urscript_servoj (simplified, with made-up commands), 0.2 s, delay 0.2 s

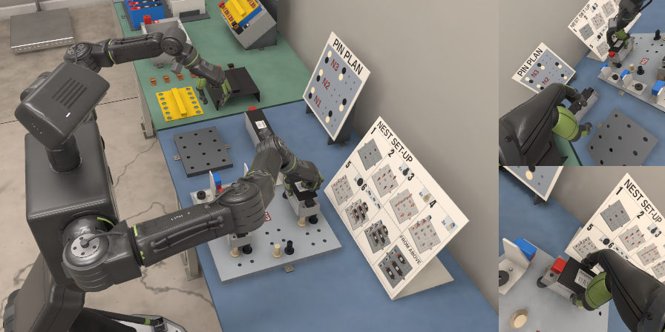R joints 96 -1 -112 64 -112 59 -104, 618 58 80, 0 0 -100, 100 1 0, 52, tips 14 14 124, 23 80 126, 6 81 126, -10 43 56, -22 42 51. L joints 90 85 -74 111 92 -68 7, 445 374 220, 0 -1 -100, -94 35 -1, 34, tips 15 -23 124, 24 -72 125, 6 -71 125, -10 -40 66, -21 -39 59. Torso joints 443. Base. Camera 148 -899 1174, 22 69 -69, 95 -31 0
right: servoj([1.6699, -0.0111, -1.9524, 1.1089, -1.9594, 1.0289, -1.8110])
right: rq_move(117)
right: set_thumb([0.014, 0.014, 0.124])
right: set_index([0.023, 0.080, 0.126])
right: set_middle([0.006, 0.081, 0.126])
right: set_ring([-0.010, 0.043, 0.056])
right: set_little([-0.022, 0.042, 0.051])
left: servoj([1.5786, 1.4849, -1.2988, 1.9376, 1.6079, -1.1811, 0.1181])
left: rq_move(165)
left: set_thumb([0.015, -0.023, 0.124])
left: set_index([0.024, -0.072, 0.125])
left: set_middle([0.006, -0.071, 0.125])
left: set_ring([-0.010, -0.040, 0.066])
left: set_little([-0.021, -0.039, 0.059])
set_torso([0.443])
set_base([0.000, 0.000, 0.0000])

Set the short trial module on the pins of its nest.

right: servoj([1.6691, -0.0112, -1.9533, 1.1086, -1.9593, 1.0284, -1.8122])
right: rq_move(97)
right: set_thumb([0.014, 0.008, 0.124])
right: set_index([0.024, 0.085, 0.126])
right: set_middle([0.006, 0.085, 0.126])
left: servoj([1.5768, 1.4840, -1.2983, 1.9361, 1.6075, -1.1809, 0.1176])
left: rq_move(164)
left: set_index([0.024, -0.071, 0.125])
left: set_middle([0.006, -0.072, 0.125])
left: set_ring([-0.010, -0.040, 0.065])
set_base([0.000, 0.000, -0.0003])
